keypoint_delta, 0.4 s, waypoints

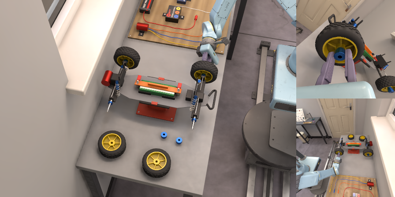R 209 1163 942, -24 0 -97, -50 -86 13, 23. Base. Camera 1301, -1 83 55, 100 2 0

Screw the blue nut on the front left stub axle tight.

R494509500511468498490532504 B500499500
